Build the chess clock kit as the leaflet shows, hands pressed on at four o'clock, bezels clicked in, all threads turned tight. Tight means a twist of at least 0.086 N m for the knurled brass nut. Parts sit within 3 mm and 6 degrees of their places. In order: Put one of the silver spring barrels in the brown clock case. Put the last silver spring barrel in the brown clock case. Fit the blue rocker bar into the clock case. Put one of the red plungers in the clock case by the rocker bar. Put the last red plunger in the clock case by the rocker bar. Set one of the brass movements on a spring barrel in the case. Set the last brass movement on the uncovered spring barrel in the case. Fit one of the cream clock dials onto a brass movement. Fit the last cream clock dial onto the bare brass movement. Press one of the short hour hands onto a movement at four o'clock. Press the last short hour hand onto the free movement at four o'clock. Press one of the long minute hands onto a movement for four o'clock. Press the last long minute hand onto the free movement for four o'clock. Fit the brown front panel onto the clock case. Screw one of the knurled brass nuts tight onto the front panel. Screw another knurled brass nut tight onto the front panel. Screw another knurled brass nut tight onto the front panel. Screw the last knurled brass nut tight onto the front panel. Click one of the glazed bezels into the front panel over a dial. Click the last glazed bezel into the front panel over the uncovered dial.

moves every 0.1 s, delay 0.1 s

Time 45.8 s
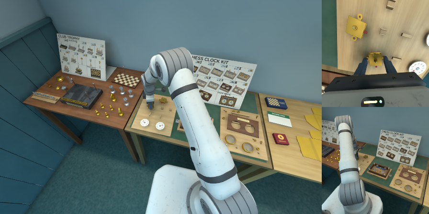C551 R486683404500600500508500400048e512559342

hold
R500500500500500500483
hold
hold
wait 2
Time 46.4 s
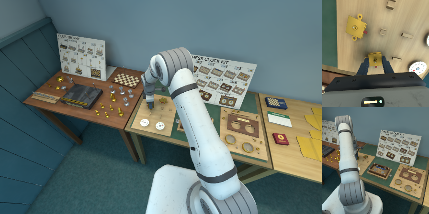C551 R486683404500600500508500400037e512559342

hold
R501493500500500500492
R501483499
R505471496500502500500
R513463492500504500500
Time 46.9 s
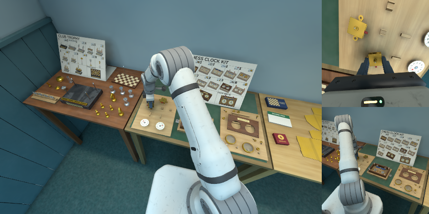C551 R486678403499600500507500400037e513554340

R524465486500514500500
R534476480499529500500
R540488476499539500500
R543496475499542499500
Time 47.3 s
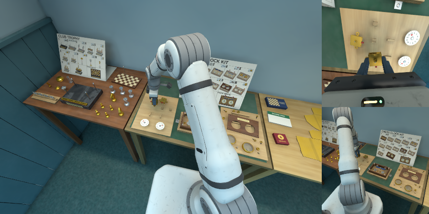C551 R497666397499600500477500403037e522541332

R544499474500542499500
R544500474500542500500
R544499474500542500500
R544499474499542500500
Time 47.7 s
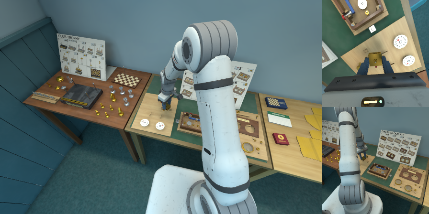C551 R519665384499600500419500442037e531534327

R543500474499542499500
R544501474500542499500
R542504475500541499500
R539509476500540500500
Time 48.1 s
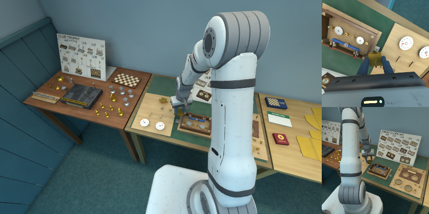C551 R537666372500600500400500500037e541529322

R530516481500530500500
R519522489500515500500
R508519495
R502509499
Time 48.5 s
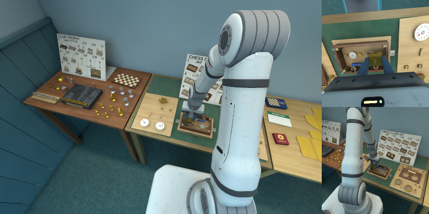C551 R546673367500600500404500529037e546531326

hold
R500499500500500500500
hold
R500501500
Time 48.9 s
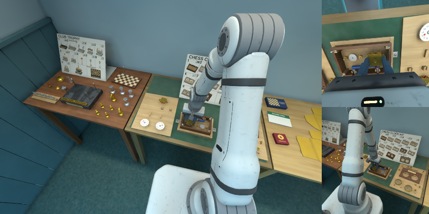C551 R546674367500600500404500528037e546532326

R500502500500501500500
R500504501
R500506501
R500507500
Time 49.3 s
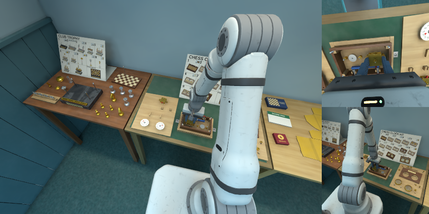C551 R546676367500600500404500529037e546533328

R500507499
R500506500
hold
hold
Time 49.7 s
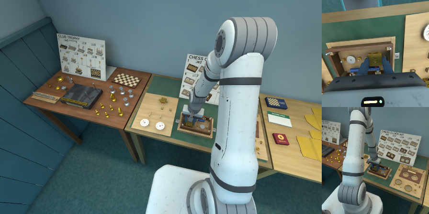C551 R546678367500600500404500529037e546534329

R500501500499500500510
R500501500499500500507
hold
hold
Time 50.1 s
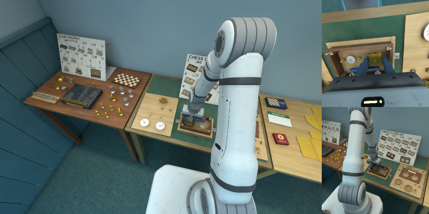C551 R546678367500600499404500529047e546535329

R499493500
R498481501
R493475507501493500500
R486477516501481500500
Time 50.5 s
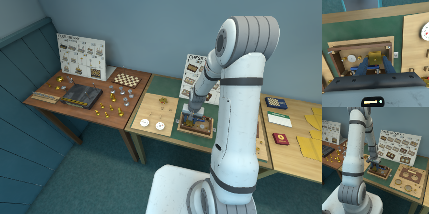C551 R545672368500600500403500525044e545531325

R481484523500469500500
R480491525499460500500
R480496523500455500500
R480499523500454500500
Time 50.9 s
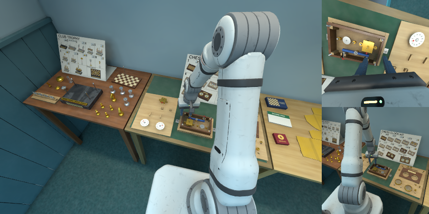C551 R537667378500600499404500470044e541532326

R480500523500454500500
R480500523500454501500
R481500523500454501500
R481500522501454500500
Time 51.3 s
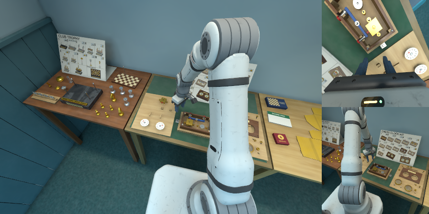C551 R528667388500600499445499416044e536536331

R480500522501454500500
R480500523500454500500
R481499523500454500500
R481500523500454501500
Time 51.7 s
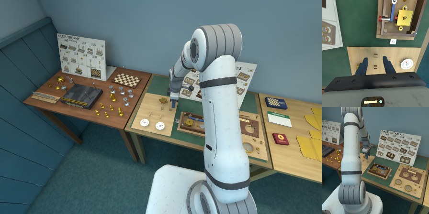C551 R520667398500600499511499401044e532542335

R480500522501453501500
R480502522501454500500
R481505522500454500500
R482510521500454500500
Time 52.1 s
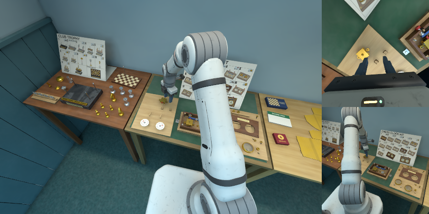C551 R512668408500600500572500431044e527548340

R486516518501463501500
R490522512501480501500
R494520507500493500500
R497511503
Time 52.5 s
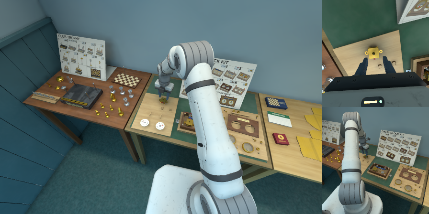C551 R507676413500600500592500460044e524557346

hold
hold
hold
hold
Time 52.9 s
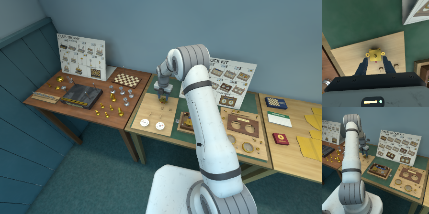C551 R507677414500600500592500460044e524558346

R500506500501500500497
R500512500
R500513499
R500510500
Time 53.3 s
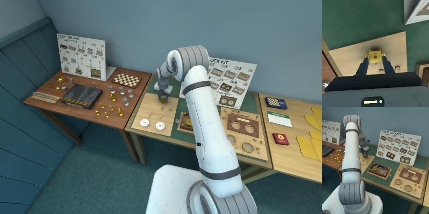C551 R507682414500600500592500460041e524560347

hold
R500501500
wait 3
R500500500500500500489
hold
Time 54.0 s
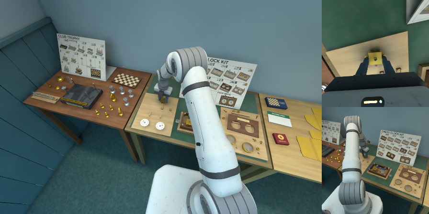C551 R507683414500600501592500460041e524561347

hold
hold
R500498499
R500488499500500500492
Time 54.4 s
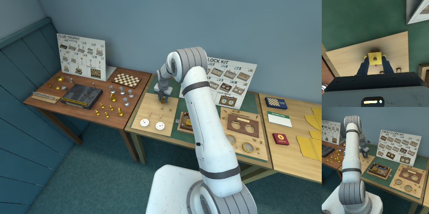C551 R507682414500600500592500460037e524561347

R502476498
R508466493500504500500
R515462487500510500500
R521470482499524500500
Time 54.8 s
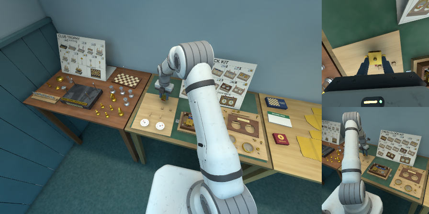C551 R511668410500600501587501450037e527551341

R525483478499537500500
R528494477499542500500
R528498476500543500500
R529499475500543500500
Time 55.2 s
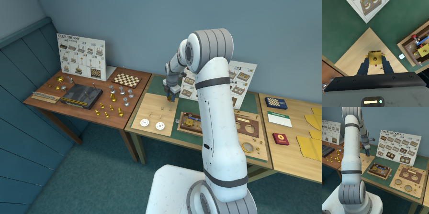C551 R521665401500600500548500412037e533541335

R528499476499543500500
R528500476499544500500
R529500476499544500500
R529499475500543500500
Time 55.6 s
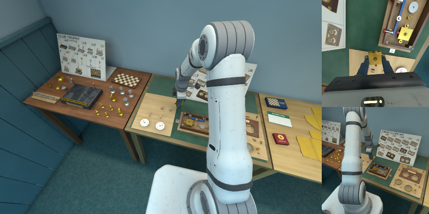C551 R534665391499600500484500401037e539536330

R528499475500543499500
R528500476499543499500
R528500476499543500500
R529500476500544500500
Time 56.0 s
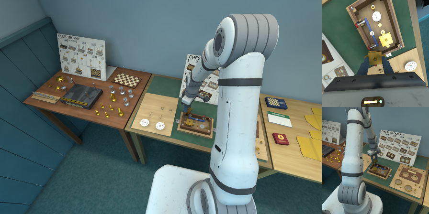C551 R546665380499600500428499431037e546531325

R528499476500544500500
R528500476499543500500
R528502476499543500500
R527507476499543499500
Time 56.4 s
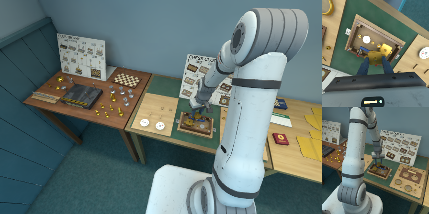C551 R559666368499600500400499497037e552528321

R525512478499540499500
R518518485500526500500
R511521492500511500500
R504515496
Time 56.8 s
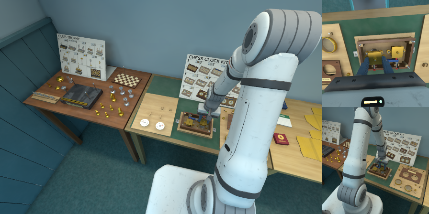C551 R566674362499600499404500529037e558530323

hold
hold
hold
R500501500
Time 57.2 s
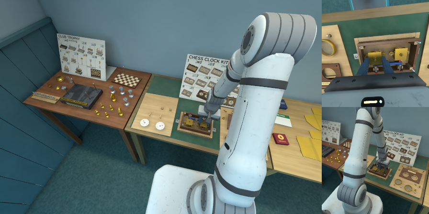C551 R566674362500600499404500529037e558531324

R499503500
R499506500
R500507500
R500507500
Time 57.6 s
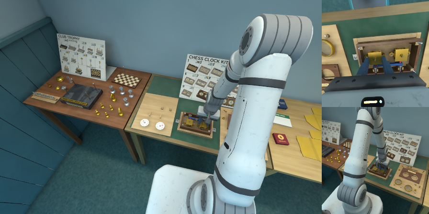C551 R566677362499600499404500529037e559533326

R500506500
R500504500
hold
hold
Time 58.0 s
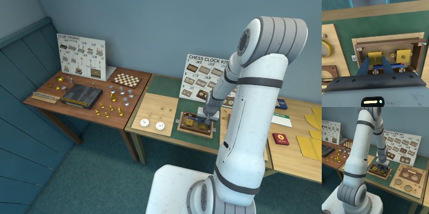C551 R566678362500600499404500529037e559534327

R500500500500500500510
R500500500500500500507
hold
hold
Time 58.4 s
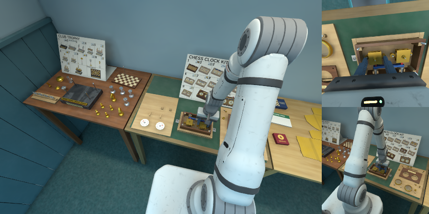C551 R566678362500600499404500529044e559534327

R499494500
R498484500
R489477499500501500500
R474476499500503500500
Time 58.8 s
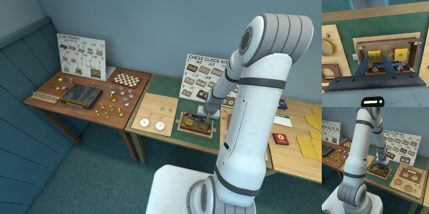C551 R562671362500600499405500530044e557530323

R460481500500505500500
R453490500500508500500
R450497500500509500500
R449500501500510500500
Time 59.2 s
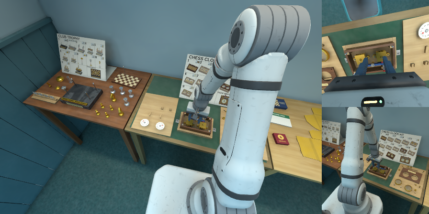C551 R542667363500600499409501541044e545526319

R449500501500510501500
R450500500500509501500
R450500500501509501500
R449500500501509501500
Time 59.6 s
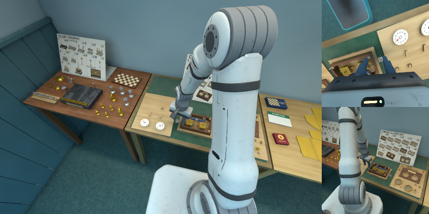C551 R520667363500600500415500553044e533527319

R450504500500510501500
R453512500500510501500
R463519501500507501500
R478523501
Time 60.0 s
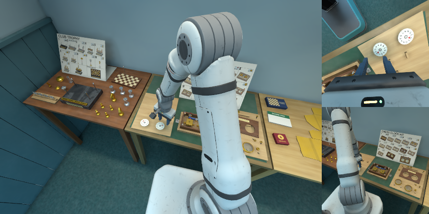C551 R503673363500600500422500563044e521532321

R491519500
hold
R500501500
hold
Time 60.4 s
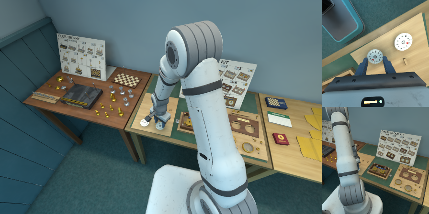C551 R501677363499600500422499563044e519535325

hold
R500500500500500500520
hold
hold
hold
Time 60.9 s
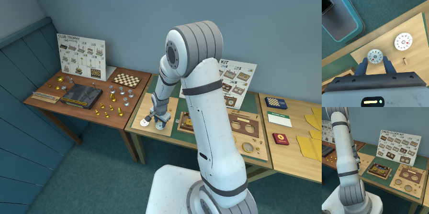C551 R501677363499600500422499563059e519535324

hold
hold
R500504500
R500511500
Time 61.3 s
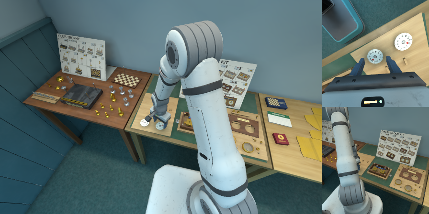C551 R501678363499600500422499563064e518536325

R500514500
R501512500
R501508499
R500504500
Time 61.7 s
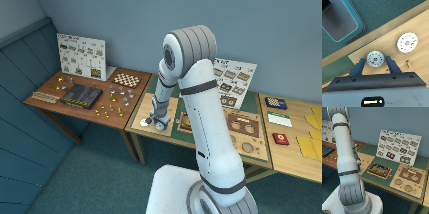C551 R502683363499600500422499563064e517539328

hold
hold
hold
R500499499500501500484
hold
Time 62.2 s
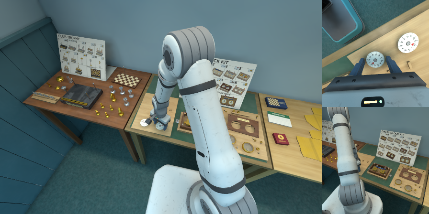C551 R501683363499600500423499564061e517539328

R500500500
hold
hold
hold
R500494500500500500494
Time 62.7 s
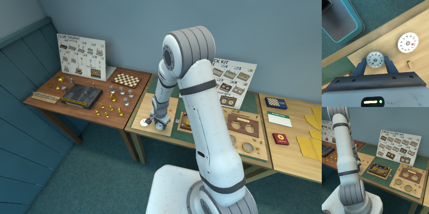C551 R501683363499600500423499564053e517539328

R501482500
R509471501500496500500
R522465502500490500500
R535471503500481500500
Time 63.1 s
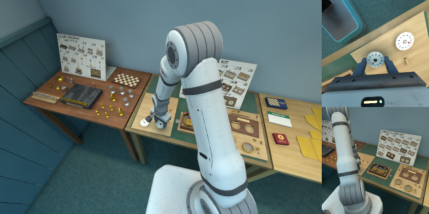C551 R504674364499600500420499560053e523532322

R546483503500469499500
R551493504500461499500
R554498505500458499500
R553501505501458499500
